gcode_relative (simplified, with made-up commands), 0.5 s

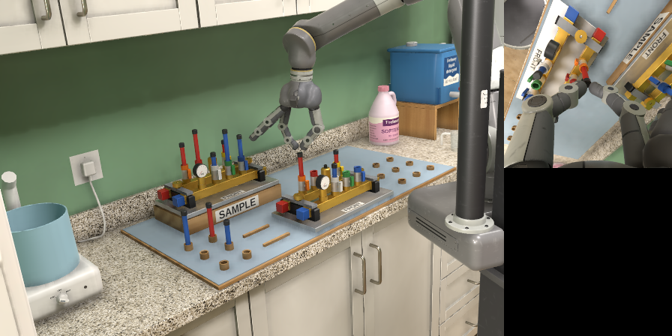R 464 316 1096, 5 8 -100, 57 82 9, 2, tips 0 -14 175, 30 125 157, 0 11 178, -30 125 157. Camera -887 789 1502, 92 -23 -31, -27 -96 -9

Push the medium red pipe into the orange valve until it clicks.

G91 G1 X-0.7 Y-0.7 Z-17.9 A0.0 B0.0 C0.0 S0.0
M100 (thumb) 0.0 13.7 -5.7
M100 (index) 0.0 -6.0 5.2
M100 (middle) 0.0 -21.6 -10.0
M100 (ring) 0.0 -6.2 4.6
